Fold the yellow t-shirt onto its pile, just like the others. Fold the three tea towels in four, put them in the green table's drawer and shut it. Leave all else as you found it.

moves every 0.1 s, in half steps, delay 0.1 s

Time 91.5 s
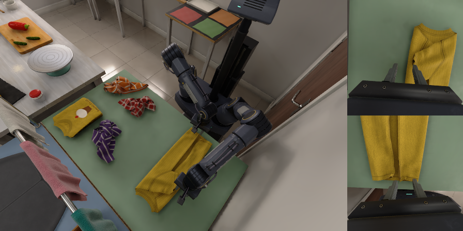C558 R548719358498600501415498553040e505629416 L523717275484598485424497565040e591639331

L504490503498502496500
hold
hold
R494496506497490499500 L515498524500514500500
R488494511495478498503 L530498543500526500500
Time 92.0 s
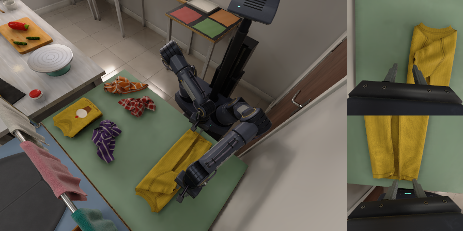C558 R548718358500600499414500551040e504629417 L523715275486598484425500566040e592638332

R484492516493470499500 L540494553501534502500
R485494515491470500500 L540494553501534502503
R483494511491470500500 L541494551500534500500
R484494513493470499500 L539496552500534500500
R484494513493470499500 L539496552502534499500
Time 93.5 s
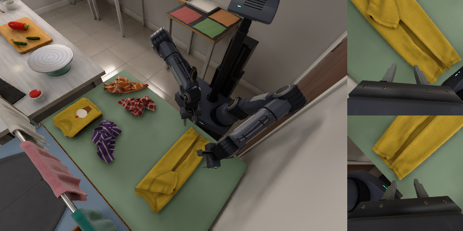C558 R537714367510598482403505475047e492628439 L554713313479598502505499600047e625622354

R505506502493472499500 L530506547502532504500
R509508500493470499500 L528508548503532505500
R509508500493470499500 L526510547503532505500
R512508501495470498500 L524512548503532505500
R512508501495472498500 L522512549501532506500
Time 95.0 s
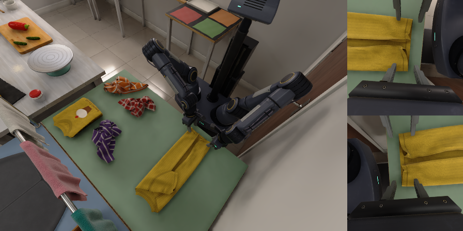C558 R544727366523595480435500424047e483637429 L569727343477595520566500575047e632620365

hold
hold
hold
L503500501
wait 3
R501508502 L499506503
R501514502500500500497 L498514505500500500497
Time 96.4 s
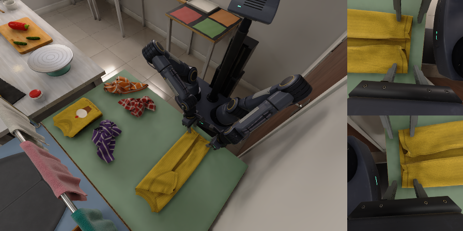C558 R544732366523595480435500424044e483638426 L569732344477595521566500575044e630621360

R503516501498502501491 L498516505500500500490
R500510500 L498510501
R497504499500500500493 L498504501500500500493
R496504497 L496504497
R496504497502500499493 L496504497500500500494
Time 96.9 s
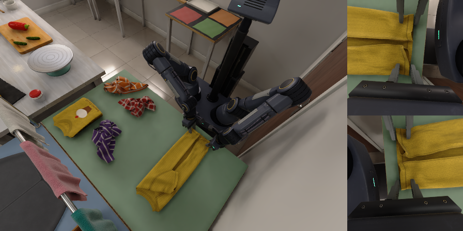C558 R544734365523595479434499425028e483639425 L568734344476595520566500575027e629621358

R495504496 L496504497
R496504497500500500493 L496504497502500499493
R495504496 L495504496
R496504497502500499494 L496504497501500497494
R494504497 L496504497
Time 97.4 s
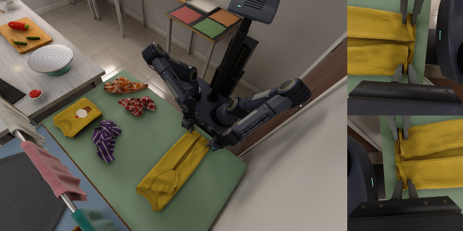C558 R543734364523595479434499425009e482639424 L567734343476595520566500575009e628622357

R495504498 L496504497500500500495
R495504498500500500500 L495504496
R495504496 L495504496
hold
R497504499
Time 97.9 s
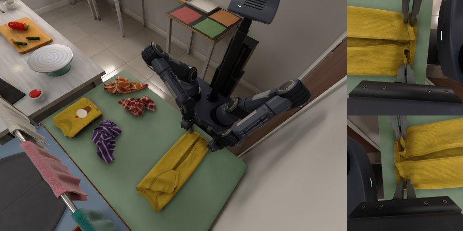C558 R542734363523595479434500425008e482640424 L566734342477595520566500575003e628622356

hold
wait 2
R497482499504500495500 L499482498504500495500
R494458497511500492500 L497458495510500490500
R495444496514500488495 L495444496512500489500
R496440497514500488500 L496438497514500488500
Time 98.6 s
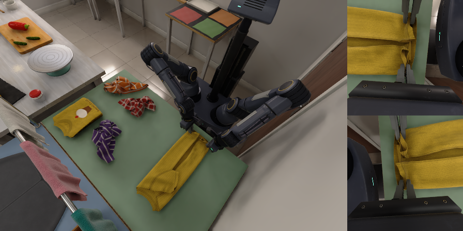C558 R541729362527595484434506425008e479641427 L566729341481595525565494575003e628622357

R497440499512500489500 L498440496514500488500
R496440497512500489500 L497440495512502489500
R495440496510500490500e491506505 L495440496510502493500
R494442494506500494500e495504503 L494442497506500494500
R494442494 L494442494
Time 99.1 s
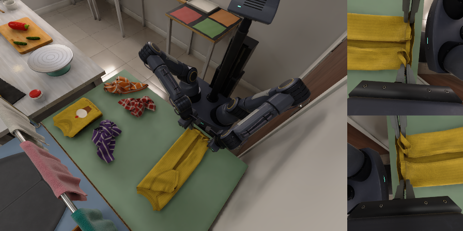C558 R540713361536593494435520426004e477642429 L564713340489593534565481574003e628621358

R494442494 L493444492
R493442492 L493444492
R493442490 L491444491
R493444490 L491442491
R492442493 L492442493
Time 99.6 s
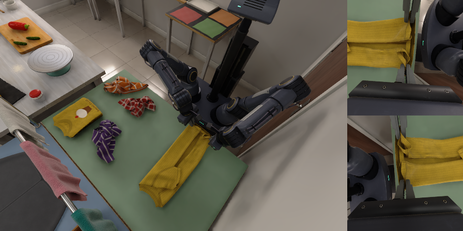C558 R538699358536593494435520426004e480639430 L562699337490593535564480574003e629620361

R492442493 L493442495
R493444492 L492446493
R497466495 L495466496
hold
hold
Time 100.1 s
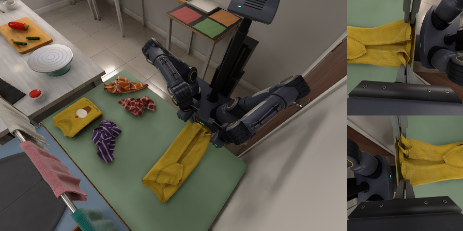C558 R537687356536593494435520426004e482637430 L561687335490593535564480574003e629620361

hold
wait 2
R502500504502500499500
L501498502
R501498502 L501498502502500499500
hold
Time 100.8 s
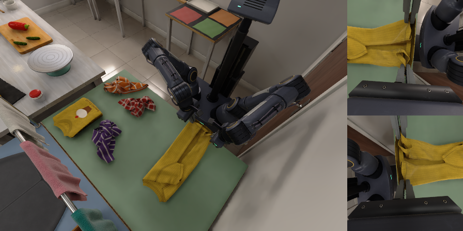C558 R537687356536593495436521426004e482637430 L561687335490593535564479574003e629620361

hold
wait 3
R499496503 L499496503
R496484497 L496482497
R493468495 L492468493
R491458491 L491460491
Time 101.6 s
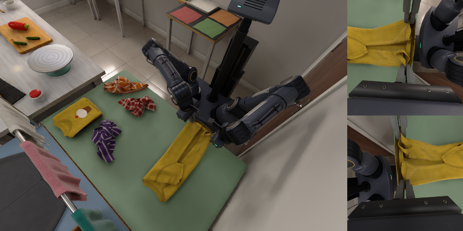C558 R536684356536593495436521426004e483637430 L560684334490593535564479574003e628620360

R491458491 L491458491
R491460491 L492458493
R492462493 L492462493
R494474497e500504491 L494476497
hold
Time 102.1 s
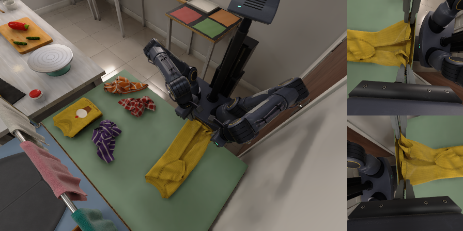C558 R533675353536593495436521426004e484636428 L558675332490593535564479574003e626621358

hold
hold
hold
L501498502
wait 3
R493518492 L492518493
R483536482 L483536482e488510470
R476544472 L476542472e483514459
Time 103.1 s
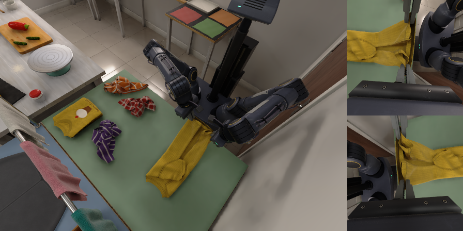C558 R532678351536593495436521426004e483638426 L556678330490593536564479574003e625622355

R476534472 L475534470e481516460
R472524470496500500500 L471524468498500501500
R467516464494500501500 L468516465
R463508461493500499500 L466508462497500504500
R462504459 L463506461
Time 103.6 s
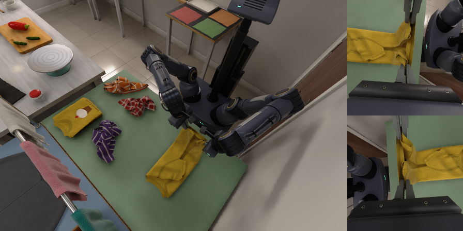C558 R525684343536593493436519426004e481643421 L549684322490593535564479574003e619626345

R462504459495502498500 L461506457497500504500
R464508458494502501500 L462508459
R462510459492500502500 L464510458496500502500
R462510459493500499500 L462512459
R463512461493500499500 L462512459497500504500
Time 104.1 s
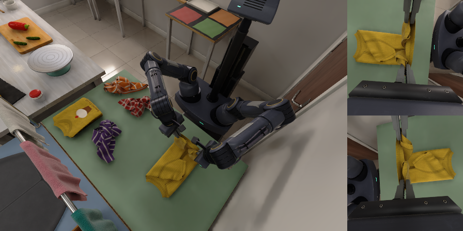C558 R515686332536592488435515425004e480647414 L539687311487593533565482574003e610632336

R463514461493500499500 L463514461
R466518462494500501500e495530471 L467516464497500504500
R466522462494502501500 L467522464
R469526464493502499500 L468526465497500504500
R470528466493500499500 L468530467
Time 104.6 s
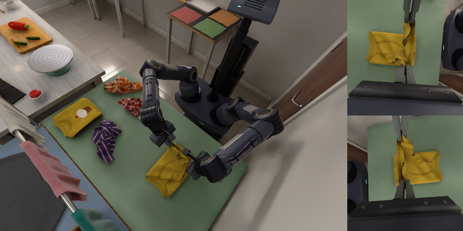C558 R505692320537591482435511425004e480654408 L529692299485594532565485574003e600639328

R468532467493500499500 L470532466497498504500
R468534467493500499500 L471534468
R469534469491502500500 L471534468497500504500
R472536470491502500500 L470536471
R473538471493500499500 L473538471497500504500
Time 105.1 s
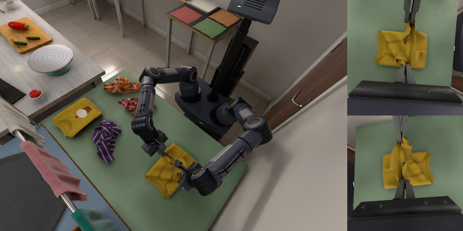C558 R498700312537590476435507425004e479661403 L522700291483594531565488575003e592648323

R473542471494500501500 L473542471
R476542472494500501500 L476544472496500502500
R478542476494500501500 L476544477496500502500
R479544477493500499500 L479544477497500504500
R479546477493502499500 L479546477
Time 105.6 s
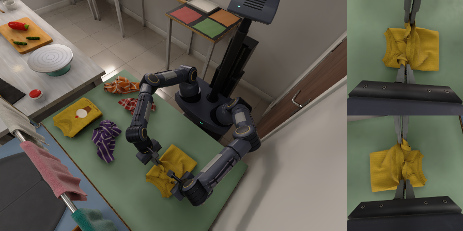C558 R491711305537588472435504424004e478669399 L515712284481594529566490575003e585657319

R479546477 L479548477499500503500
R480548479496500500500 L480548479496500502500
R482548480494500501500 L482548480
R482546484494500501500 L484546484
R489528492 L489530492499500503500
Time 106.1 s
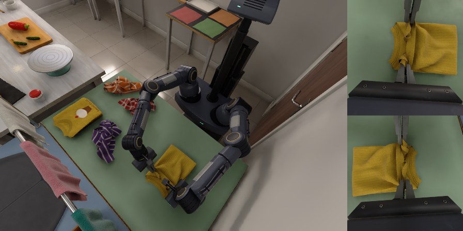C558 R486724299537587468434500425004e478677395 L510724277480594528566492575003e577668316

hold
R501496502
hold
L501498502
hold
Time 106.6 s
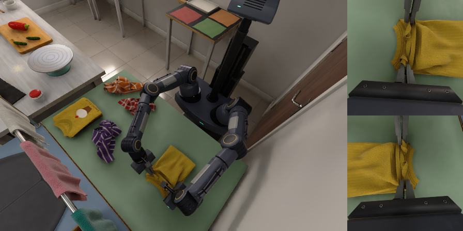C558 R485726298537587467434500425004e479678394 L509727276479594528566493575003e577669316

hold
R492502493490500507512 L494502494490500507511
R483506482483500514516e488506511 L487504484482500517516
R476504477480500518500e489508506 L482502480478500519500
R475498475483500514518 L480500476480500518518
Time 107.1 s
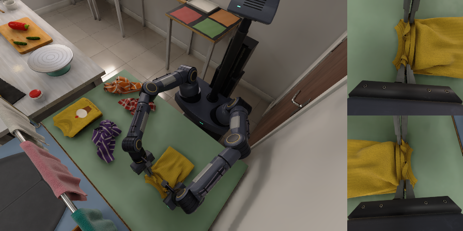C558 R482728294531586460435488425004e477678396 L507728274471594519566506575015e582665316

R475492479490500510500 L479496475486500512500
R479488486496500505507 L485490476
R484482495 L492484481
R488478507 L501480486500500500503
R492472515 L509474491
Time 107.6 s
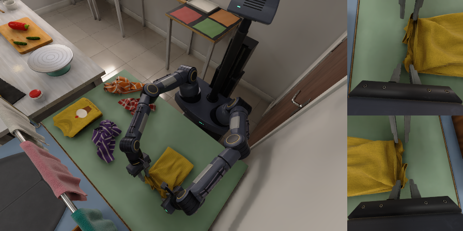C558 R477724291527585456435482426023e479678394 L504726268466593513566514574024e580667316

R495472521500500500503 L516472496
R496472522 L518470499
R496472522 L520470498498498501504
R495472521 L518470499
R495472521500500500504 L520470498500500500500
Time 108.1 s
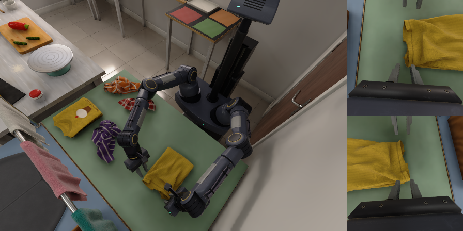C558 R476718296527585456435482426026e476674399 L508718266465593512565514575028e583664316

R495470521 L520470498
R501474522502500499504 L521472500500498500505
R516482525504500500500 L530474513501488497500
R532490530508502502504 L540478528502476492503
R543494533510502506500 L550480537503468489500
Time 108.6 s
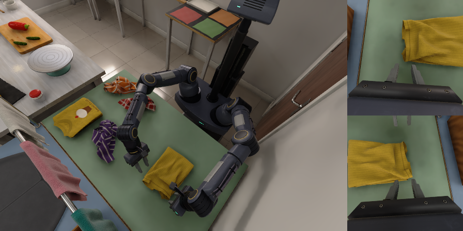C558 R478712302527587458435484426038e474668404 L515712268467594511559512580036e589656318

R547496536512500505504 L551482540501466490504
R546496534511500503500 L550482537502466492500
R546496534511500503504e503480510 L550482537502466492503
R543496533512502505500e505482509 L550482537504468491500
R543496533512502505504 L550482537503468489503
